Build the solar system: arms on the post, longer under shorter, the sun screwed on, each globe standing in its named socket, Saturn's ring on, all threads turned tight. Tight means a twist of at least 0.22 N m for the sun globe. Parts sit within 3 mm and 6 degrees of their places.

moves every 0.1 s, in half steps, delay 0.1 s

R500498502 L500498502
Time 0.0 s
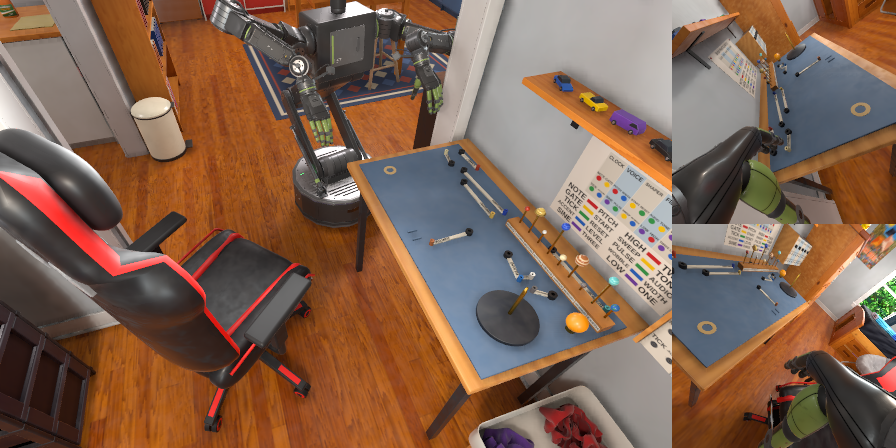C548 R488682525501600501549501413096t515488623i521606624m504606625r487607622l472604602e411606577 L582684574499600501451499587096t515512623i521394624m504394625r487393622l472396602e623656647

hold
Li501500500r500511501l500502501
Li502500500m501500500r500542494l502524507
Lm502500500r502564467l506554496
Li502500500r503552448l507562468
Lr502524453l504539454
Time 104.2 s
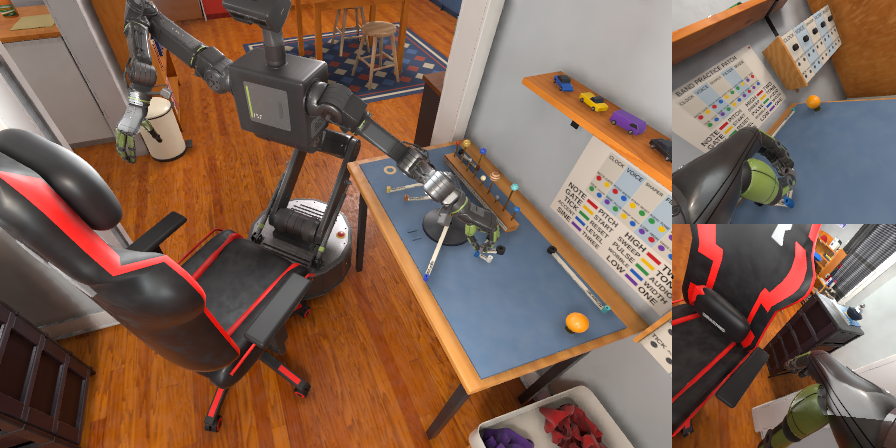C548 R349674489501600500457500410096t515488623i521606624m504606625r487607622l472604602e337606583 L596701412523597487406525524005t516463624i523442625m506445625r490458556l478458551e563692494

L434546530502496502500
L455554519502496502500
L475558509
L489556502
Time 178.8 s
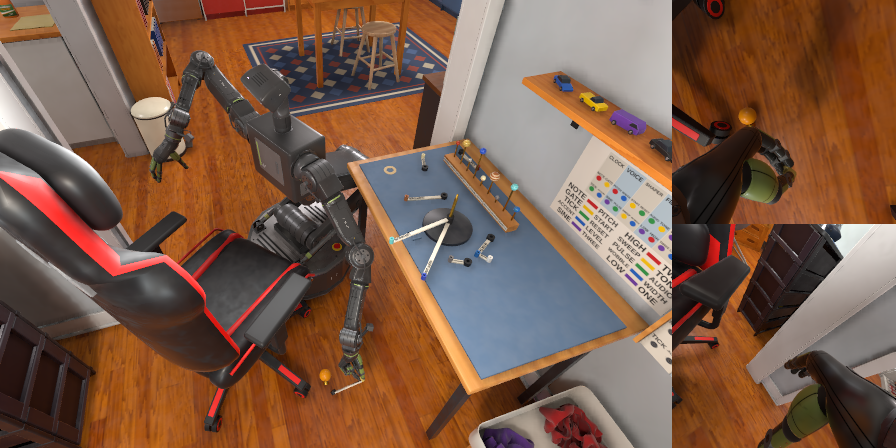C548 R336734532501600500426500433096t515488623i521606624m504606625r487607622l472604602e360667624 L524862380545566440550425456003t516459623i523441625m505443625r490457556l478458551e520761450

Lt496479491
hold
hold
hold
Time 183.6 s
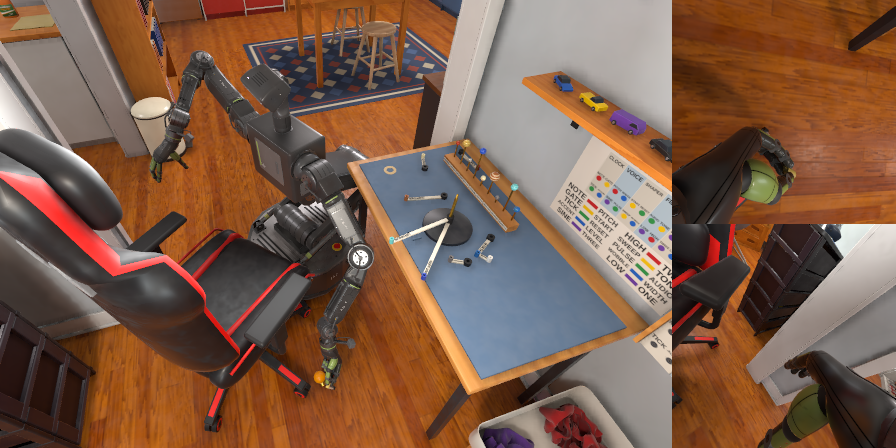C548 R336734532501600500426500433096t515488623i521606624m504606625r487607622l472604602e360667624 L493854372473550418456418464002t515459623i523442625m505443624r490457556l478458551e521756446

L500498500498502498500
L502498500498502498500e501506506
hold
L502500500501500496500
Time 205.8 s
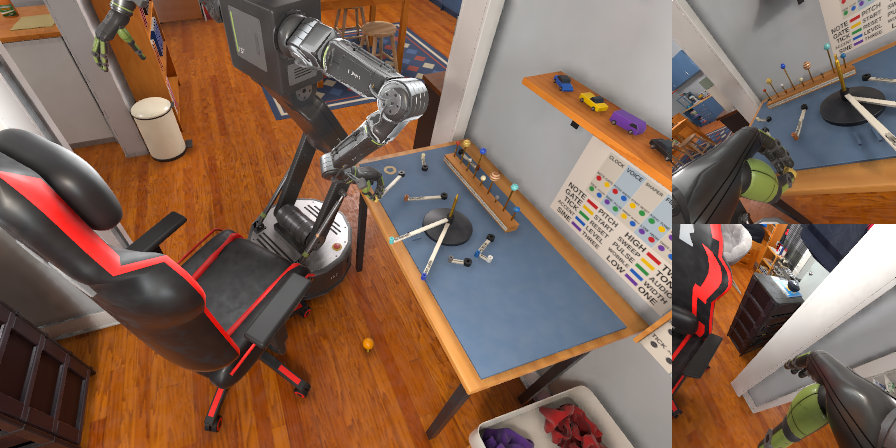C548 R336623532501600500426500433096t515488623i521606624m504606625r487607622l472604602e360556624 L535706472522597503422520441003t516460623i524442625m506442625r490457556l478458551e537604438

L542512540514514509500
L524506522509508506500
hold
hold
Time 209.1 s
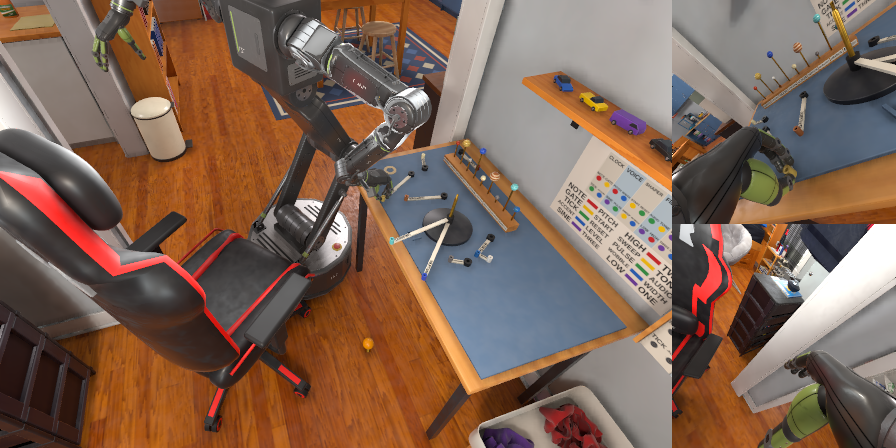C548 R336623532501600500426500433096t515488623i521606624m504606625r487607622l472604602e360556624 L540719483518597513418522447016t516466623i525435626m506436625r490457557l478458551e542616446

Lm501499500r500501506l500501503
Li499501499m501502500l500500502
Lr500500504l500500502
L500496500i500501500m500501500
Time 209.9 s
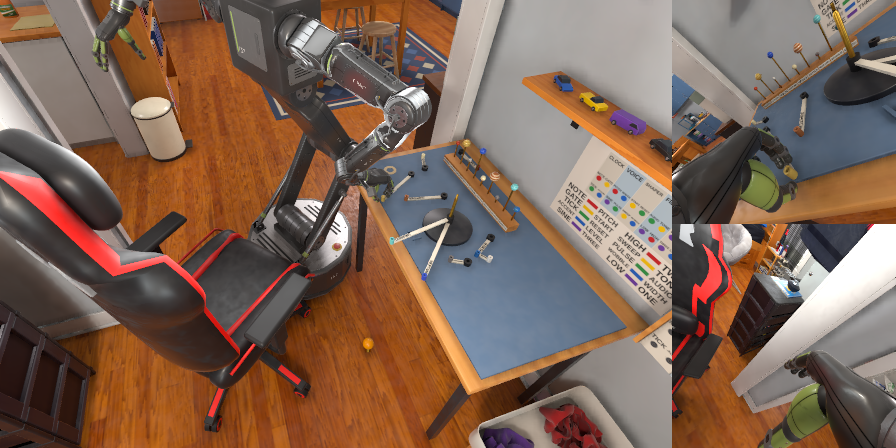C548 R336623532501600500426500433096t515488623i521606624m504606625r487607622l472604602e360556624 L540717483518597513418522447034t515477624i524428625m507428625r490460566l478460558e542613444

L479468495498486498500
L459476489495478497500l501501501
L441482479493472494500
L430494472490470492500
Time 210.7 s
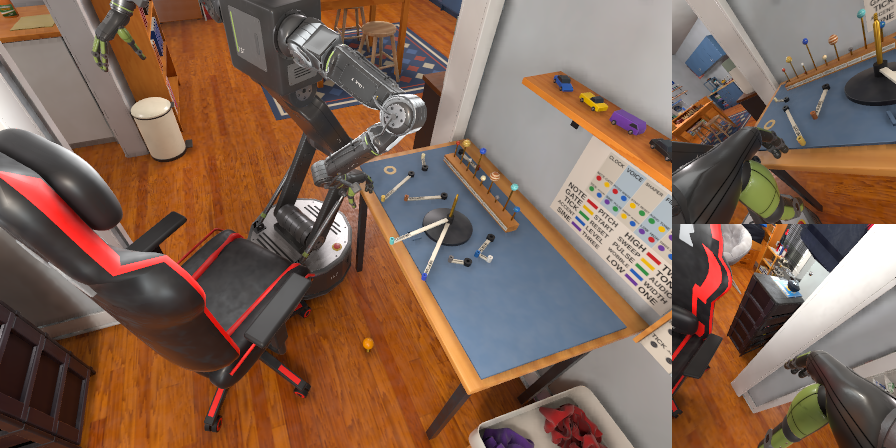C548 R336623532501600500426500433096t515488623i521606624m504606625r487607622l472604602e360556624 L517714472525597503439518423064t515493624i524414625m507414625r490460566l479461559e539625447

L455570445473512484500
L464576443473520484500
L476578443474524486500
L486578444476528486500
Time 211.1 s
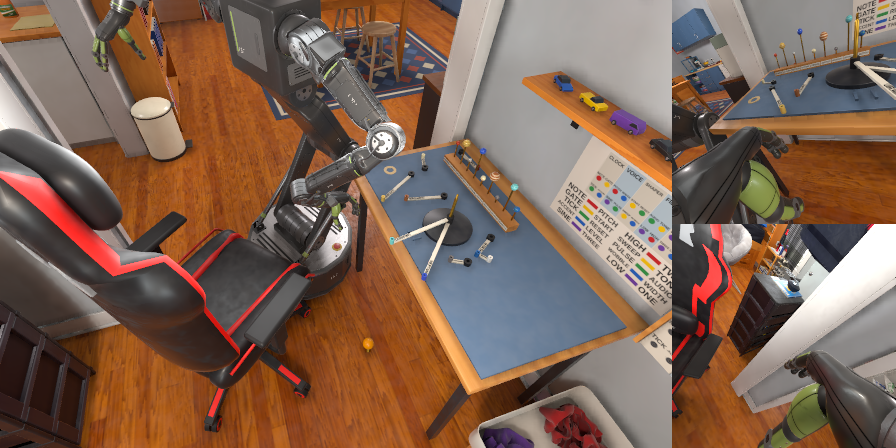C548 R336623532501600500426500433096t515488623i521606624m504606625r487607622l472604602e360556624 L508731459535592481433510426064t515493624i524414625m507414625r490460566l479461559e528647453

L496576444478530487500
L502574445480532489500
L508570444484534490500
L515566444486536491500
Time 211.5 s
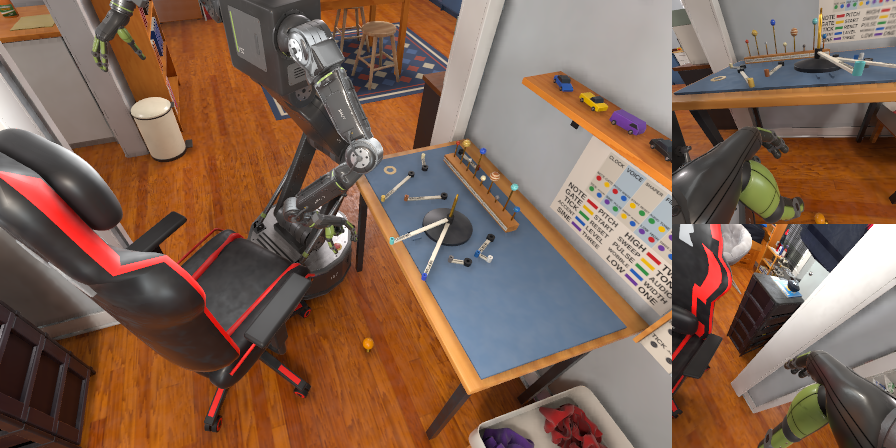C548 R336623532501600500426500433096t515488623i521606624m504606625r487607622l472604602e360556624 L507747446537584459419507441064t515493624i524414625m507414625r490460566l479461559e515657456

L519562445488538491500
L525558444490538492500
L531552443491538494500
L536544442495538497500
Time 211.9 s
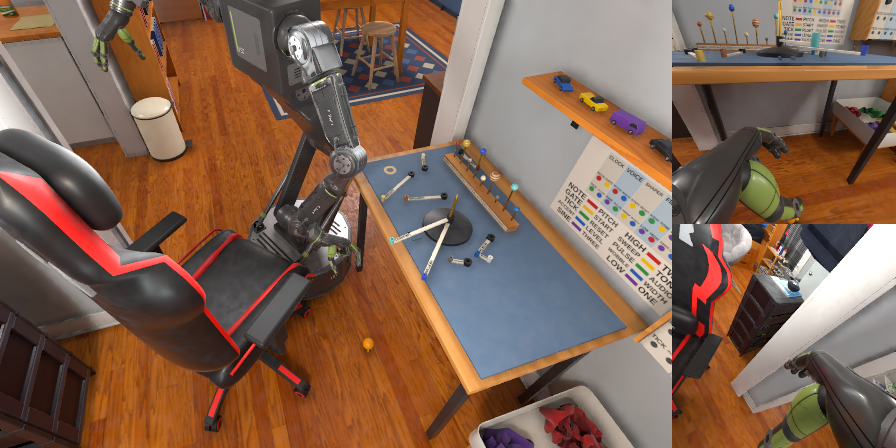C548 R336623532501600500426500433096t515488623i521606624m504606625r487607622l472604602e360556624 L510760433529577443407508464064t515493624i524414625m507414625r490460566l479461559e506664460

L540540441497540497500
L546532441499540496500
L550524442503540497500
L554514441506540499500
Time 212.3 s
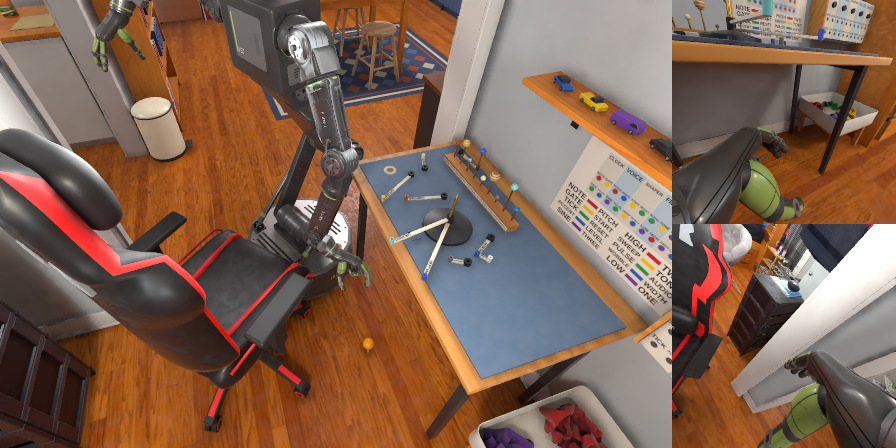C548 R336623532501600500426500433096t515488623i521606624m504606625r487607622l472604602e360556624 L518768419513575435401510491064t515493624i524414625m507414625r490460566l479461559e502666463

L559506439510538502500
L557498445512534503500
L549492456510528500500
L533490471508518500500
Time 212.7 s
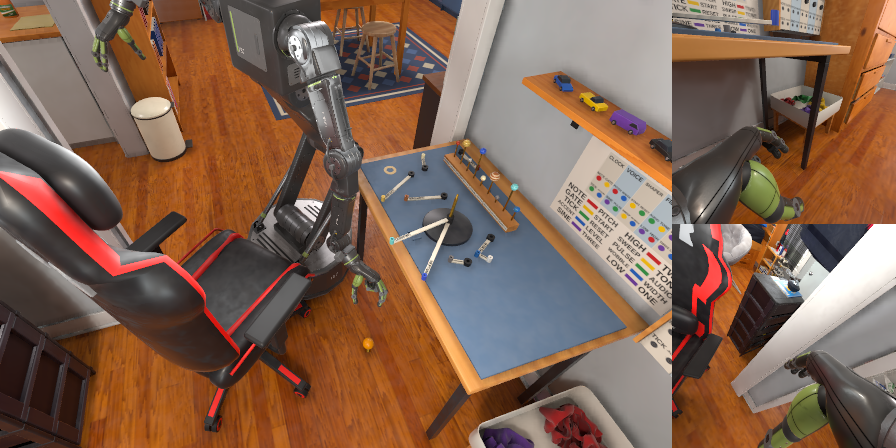C548 R336623532501600500426500433096t515488623i521606624m504606625r487607622l472604602e360556624 L529770407495579439402508519064t515493624i524414625m507414625r490460566l479461559e507664461

L515494487
hold
hold
hold
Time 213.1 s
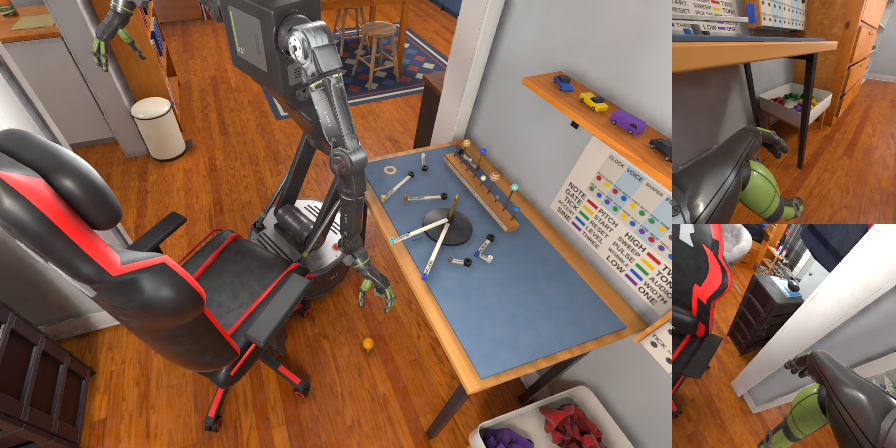C548 R336623532501600500426500433096t515488623i521606624m504606625r487607622l472604602e360556624 L532769404492580441403508524064t515493624i524414625m507414625r490460566l479461559e508663460

R500500500
R500504500 L500504500e502504498
R500510500 L500510500e502510498
R500516502e500520500 L500518500e502518498
R500522502e500524500 L500522500e502524500
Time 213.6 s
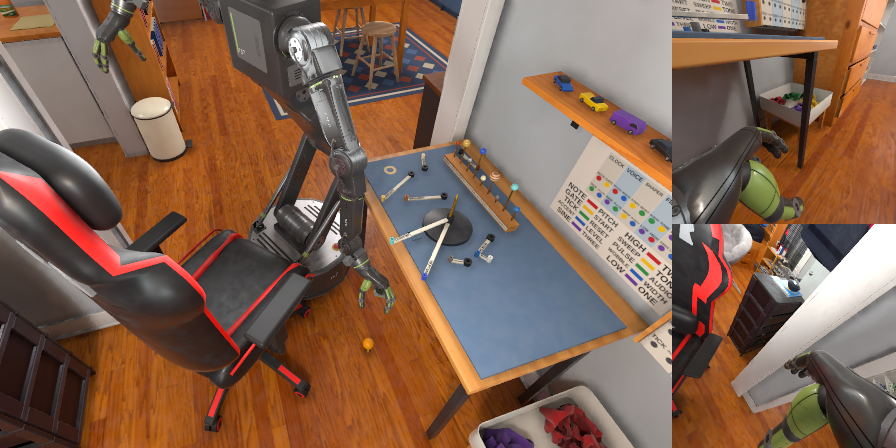C548 R336625532501600500426500433096t515488623i521606624m504606625r487607622l472604602e360558624 L532771404492580441403508524064t515493624i524414625m507414625r490460566l479461559e508665460

R500530500e500532500 L500530502e502530500
R500536500e500538500 L500536500e502536498
R500542500e500542500 L500542500e500542500
R500546500e498544500 L500546500e493548505
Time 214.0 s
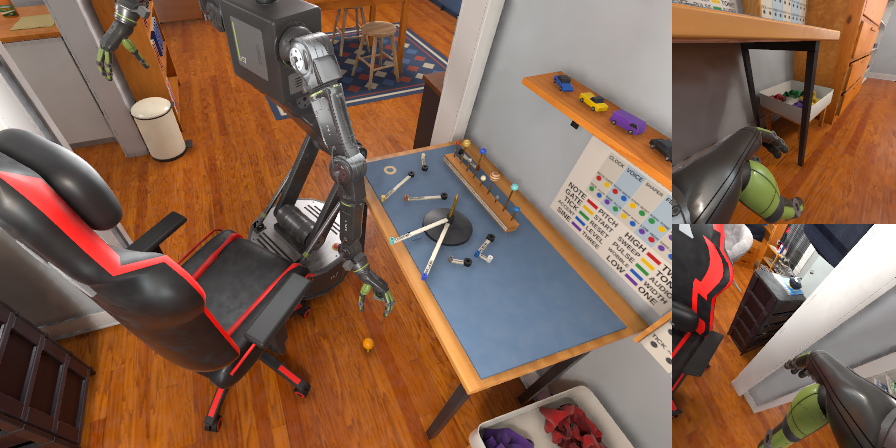C548 R336633532501600500426500433096t515488623i521606624m504606625r487607622l472604602e360567623 L532778404492580441403508524064t515493624i524414625m507414625r490460566l479461559e508674460

R500550500e496546499 L500552500e478558514
R500550500e496546499 L498550500e478558514
R500548500e498544500 L498546500e488550510
R500542500e500542500 L500540498e500542500
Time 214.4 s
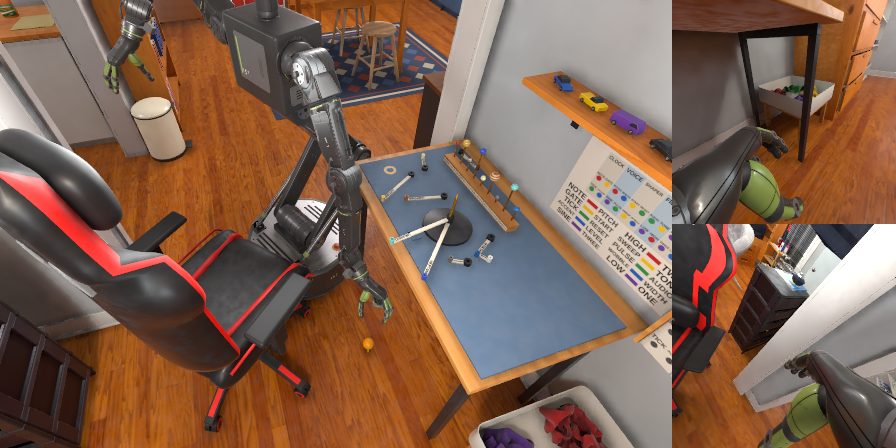C548 R336644532501600500426500433096t515488623i521606624m504606625r487607622l472604602e359577623 L531790404492580441403508524064t515493624i524414625m507414625r490460566l479461559e505686463

R500538500e502540500 L500538500e505538497
R500538500e500540500 L500540500e500540500
R500540500e500542500 L500542500e498542502
R498542500e500542500 L500542500e498542500
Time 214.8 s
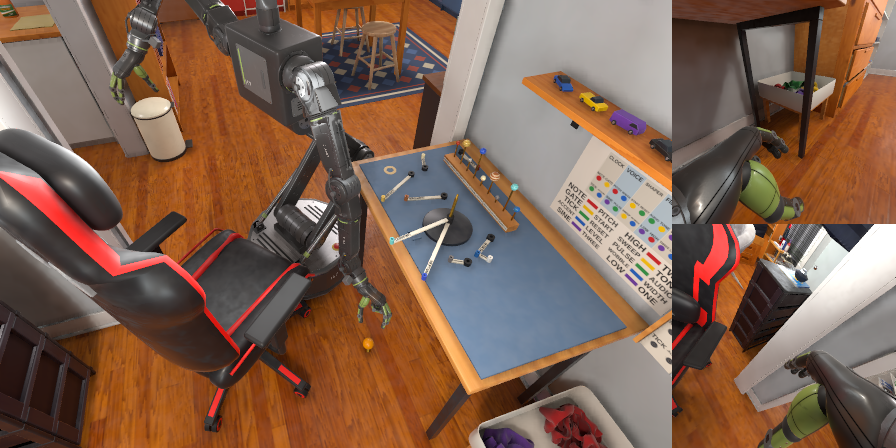C548 R336653532501600500426500433096t515488623i521606624m504606625r487607622l472604602e359586623 L532799404492580441403508524064t515493624i524414625m507414625r490460566l479461559e505695463

R498544500e500544500 L500542500e498544502
R498540500e500542500 L500540500e504540499
R500542500e500542500 L500542500e502542500
R500540500e500542500 L500540498e505538495
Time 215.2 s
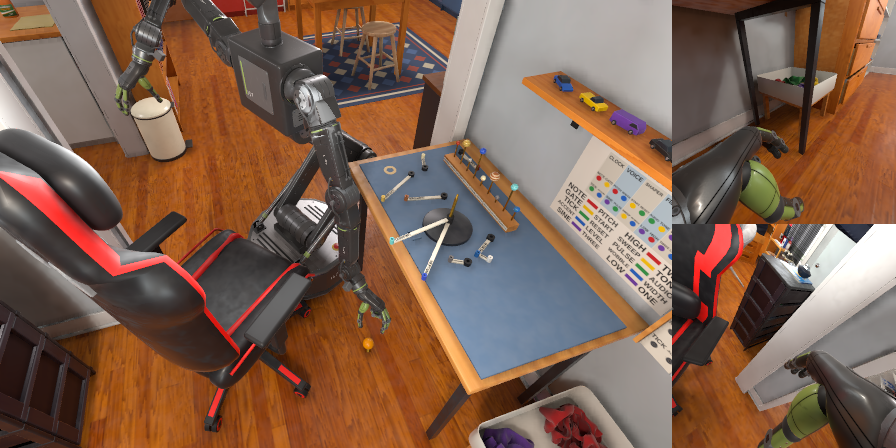C548 R336663532501600500426500433096t515488623i521606624m504606625r487607622l472604602e359595623 L532808404492580441403508524064t515493624i524414625m507414625r490460566l479461559e505705463

R500542500e500542500 L498540500e503540497
R498540500e500542500 L500540500e502540498
R498542500e500542500 L500542500e497544503
R498540500e500542500 L500540500e502540500
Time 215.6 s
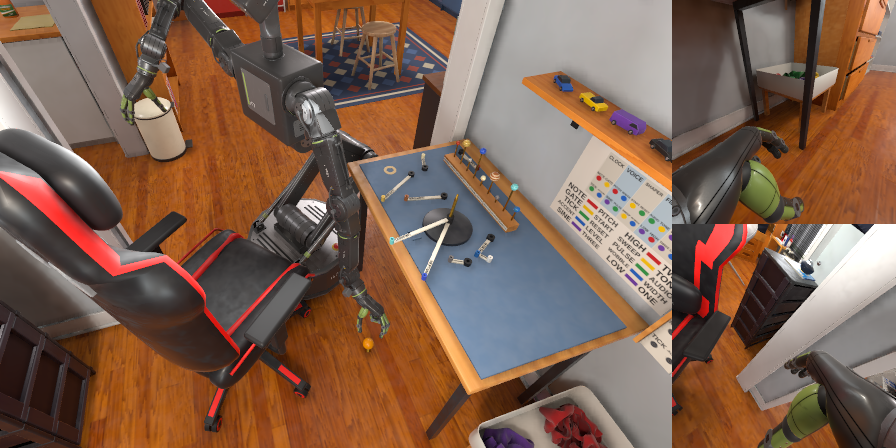C548 R336672533501600500426500433096t515488623i521606624m504606625r487607622l472604602e359605623 L532818404492580441403508524064t515493624i524414625m507414625r490460566l479461559e505714463

R498542498e498542500 L500542500e497544503
R498540498e500542500 L500540498e500540500
R500542500e500542500 L498542500e498542500
R500540500e502542500 L500540500e503538497
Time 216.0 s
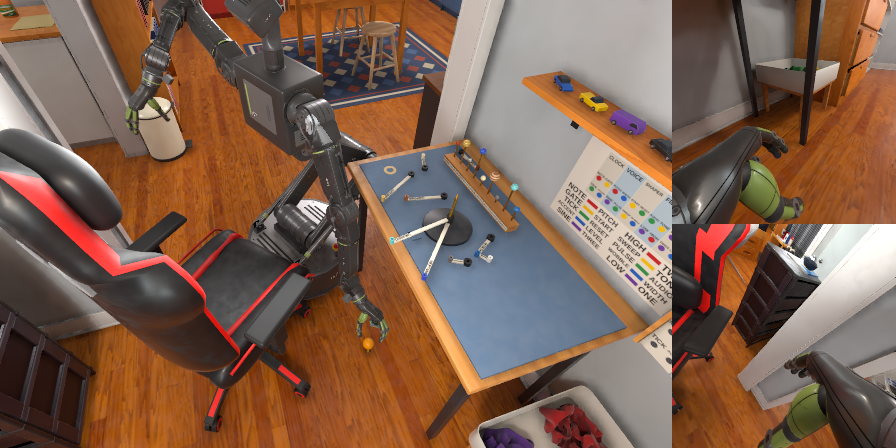C548 R336681532501600500426500433096t515488623i521606624m504606625r487607622l472604602e359614623 L532827404492580441403508524064t515493624i524414625m507414625r490460566l479461559e505723463

R498542500e500542500 L500542500e502542498
R498544500e500542500 L500542500e500542500
R498544500e498544500 L498544500e497544503
R498542498e498544500 L498542500e500542500
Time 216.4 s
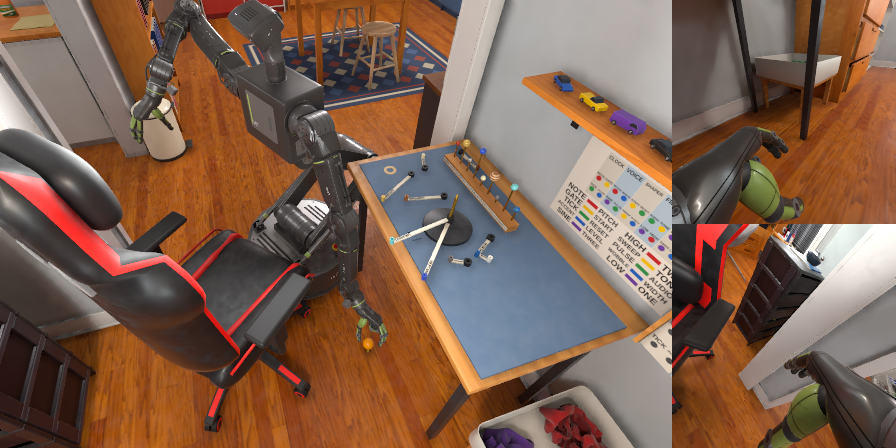C548 R336691533501600500426500433096t515488623i521606624m504606625r487607622l472604602e359624623 L532837404492580441403508524064t515493624i524414625m507414625r490460566l479461559e505733463

R498542498e500542500 L500542500e502540498
R498544500e500542500 L500542498e498544502
R498542500e500542500 L500540500e500542500
R500542500e500542500 L498542502e498542502
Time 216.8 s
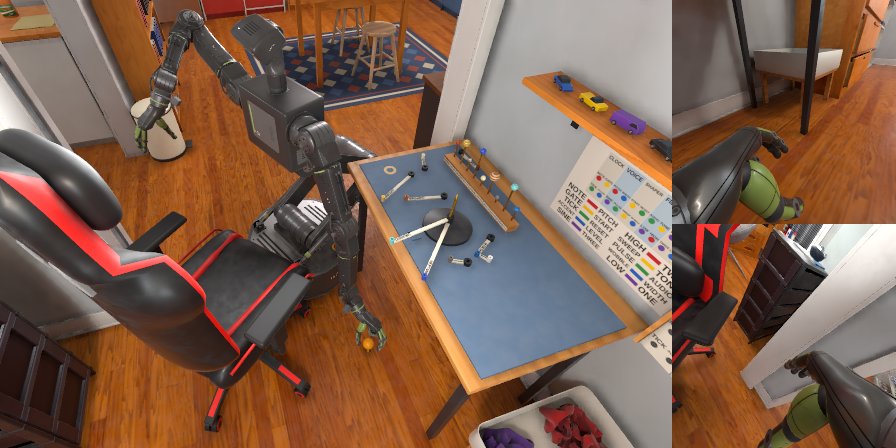C548 R336701532501600500426500433096t515488623i521606624m504606625r487607622l472604602e359633623 L532846404492580441403508524064t515493624i524414625m507414625r490460566l479461559e505742463

R500542500e500542500 L500542500e500542502
R498540498e500542500 L500540500e505538497
R498540498e500542500 L500540500e505538495
R498542500e500542500 L500540498e500542498
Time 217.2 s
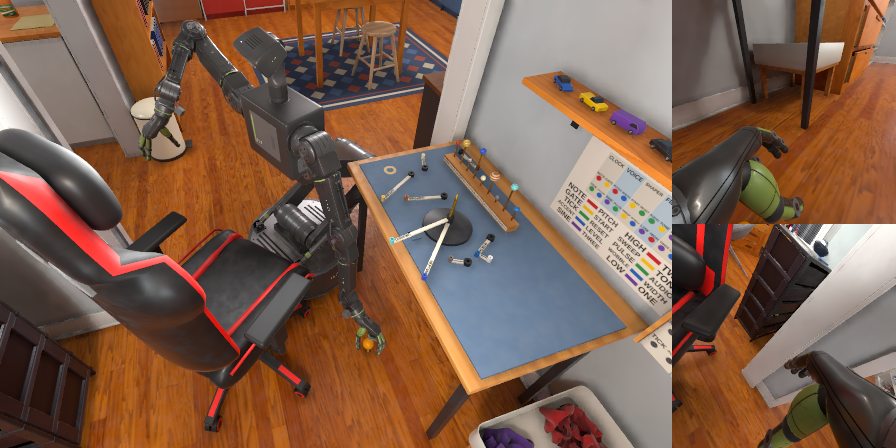C548 R336710532501600500426500433096t515488623i521606624m504606625r487607622l472604602e359643623 L532856404492580441403508524064t515493624i524414625m507414625r490460566l479461559e505751462

R498542500e500542500 L500540498e497542503
R498540500e500542500 L498540500e502540500
R498536500e502540500 L500534502e517530489
R498528500e504538501 L500528500e529520480
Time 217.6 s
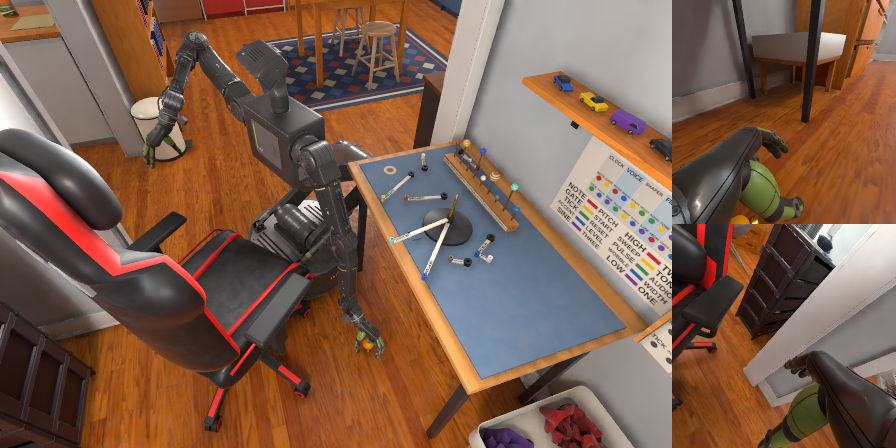C548 R336719533501600500426500433096t515488623i521606624m504606625r487607622l472604602e359652623 L531865404492580441403508524064t515493624i524414625m507414625r490460566l479461559e506760462

R498520498e504528501 L500522498e517518487
R498514498e500516500 L500516500e505514497
R498510500 Le498508502
L500502500
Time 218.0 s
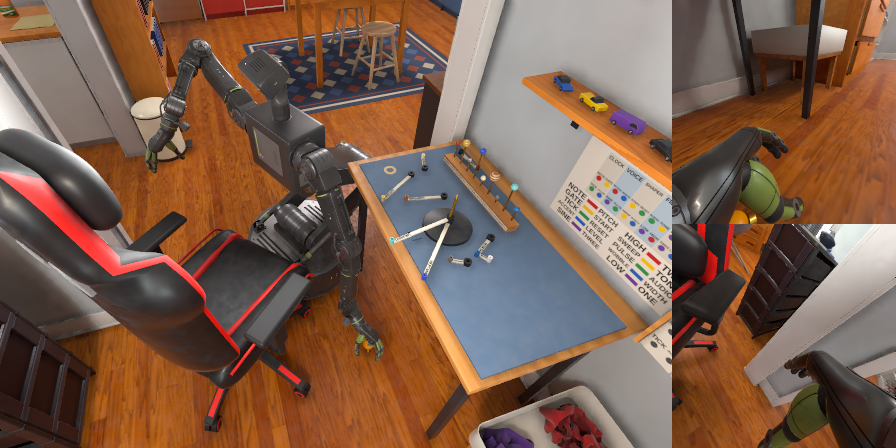C548 R336723532501600500426500433096t515488623i521606624m504606625r487607622l472604602e360656624 L532869404492580441403508524064t515493624i524414625m507414625r490460566l479461559e509763460

hold
hold
hold
R498508498e500508500 L500508502e502508498
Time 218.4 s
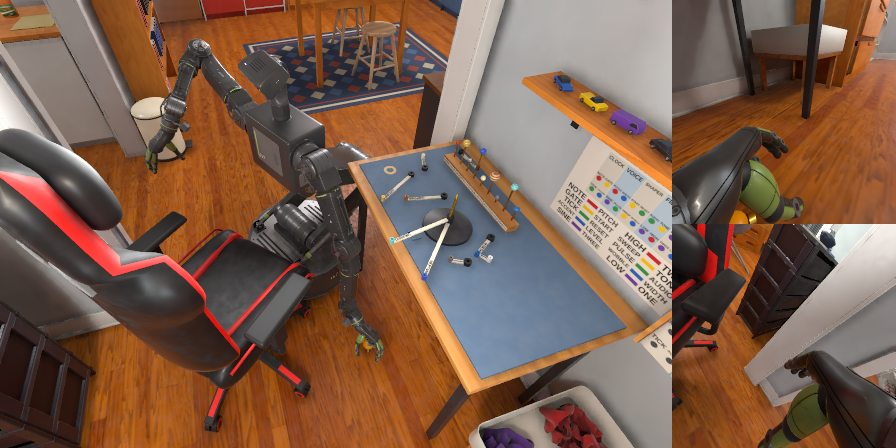C548 R336723532501600500426500433096t515488623i521606624m504606625r487607622l472604602e360656624 L532869404492580441403508524064t515493624i524414625m507414625r490460566l479461559e508763460

R498524498e500524500 L500524500e504522499
R500538500e502538500 L500538500e502538498
R500544500e502544502 L500544500e500544500
R498540500e500542502 L500540500e502540498
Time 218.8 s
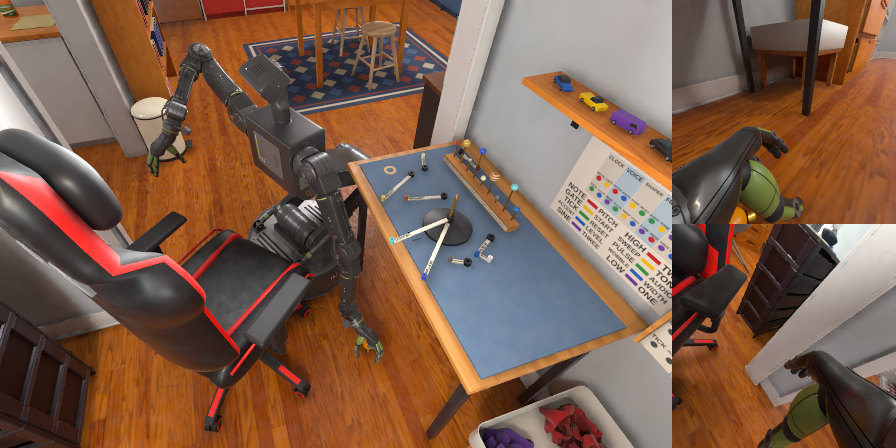C548 R336730532501600500426500433096t515488623i521606624m504606625r487607622l472604602e360663623 L532875404492580441403508524064t515493624i524414625m507414625r490460566l479461559e508770460

R498528500e500532500 L500528500e502528498
R498512500 Le502512498
hold
hold
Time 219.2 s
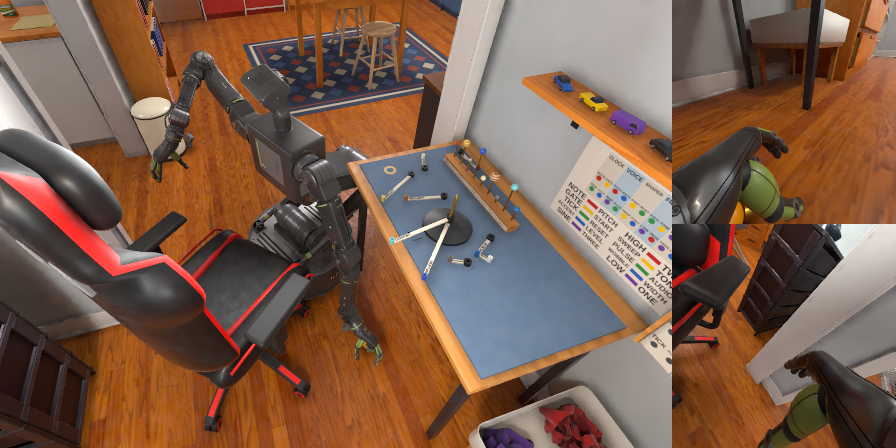C548 R336734533501600500426500433096t515488623i521606624m504606625r487607622l472604602e360668624 L532880404492580441403508524064t515493624i524414625m507414625r490460566l479461559e509774460

hold
hold
L505506515505494505500
L511512533512488511500
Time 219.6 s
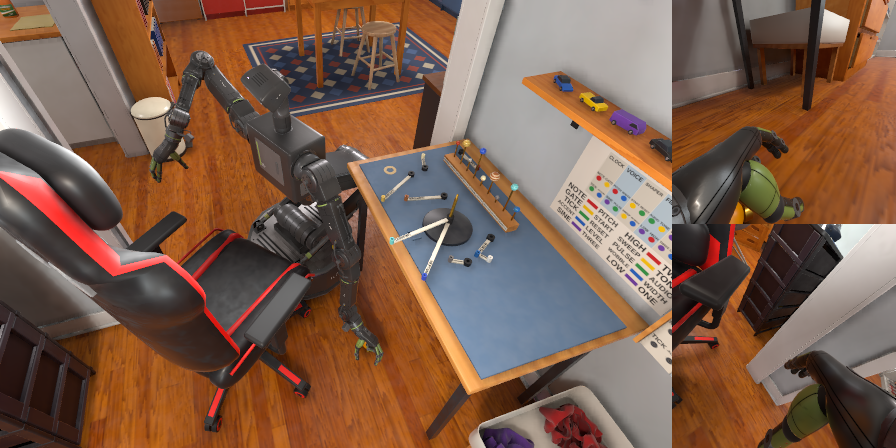C548 R336735533501600500426500433096t515488623i521606624m504606625r487607622l472604602e360667624 L532880404492581441403507524064t515493624i524414625m507414625r490460566l479461559e510773460

L516510547515484514500
L516508555517482516500
L515506561517482516500
L513506562517482516500
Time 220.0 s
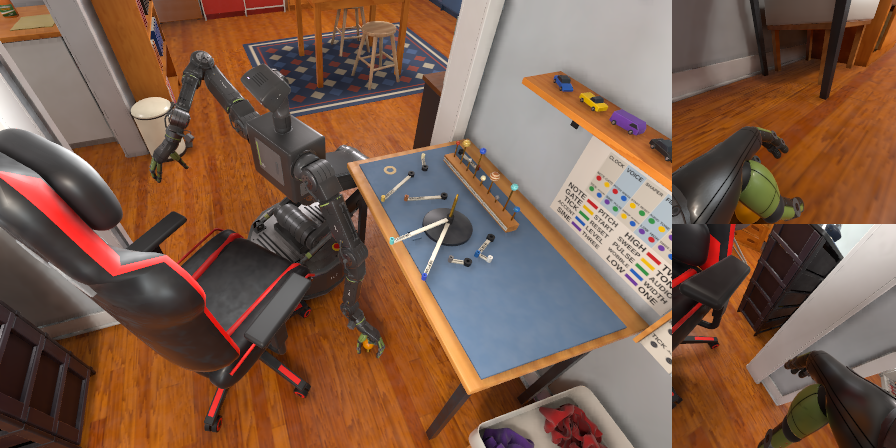C548 R336735533501600500426500433096t515488623i521606624m504606625r487607622l472604602e360668624 L535883416490586450401495511064t515493624i524414625m507414625r490460566l479461559e519768458

L509508561515482516500
L505510559515482514500
L503508550514484511500
L500508537510488508500
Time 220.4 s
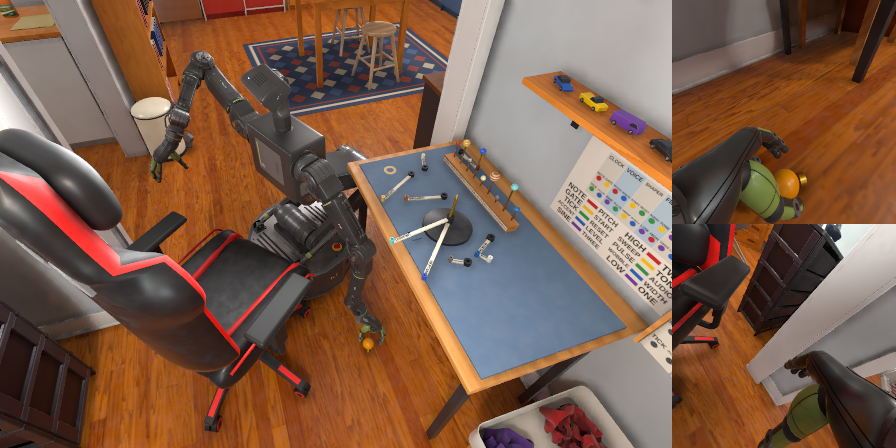C548 R336735533501600500426500433096t515488623i521606624m504606625r487607622l472604602e360668624 L537885429487590458401483496064t515493624i524414625m507414625r490460566l479461559e524765458

L501504521507494506500
hold
hold
hold
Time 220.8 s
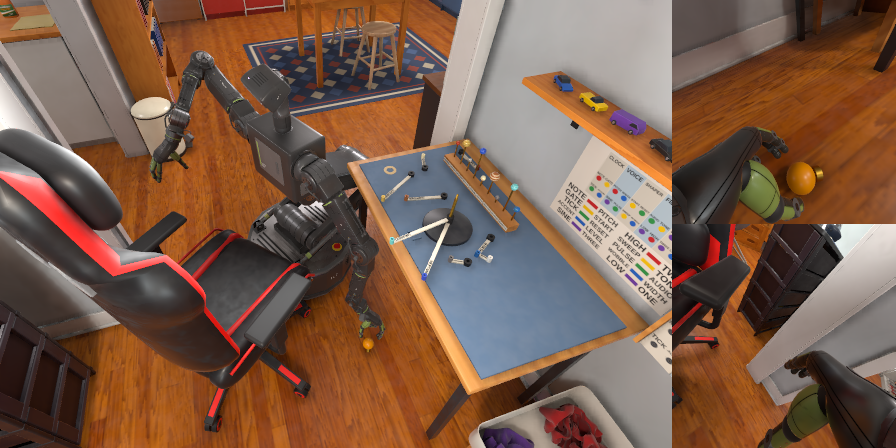C548 R336735533501600500426500433096t515488623i521606624m504606625r487607622l472604602e360667624 L537886433485591461402480491064t515493624i524414625m507414625r490460566l479461559e524764458

L498510491
L497520485
L495524487
L496524489
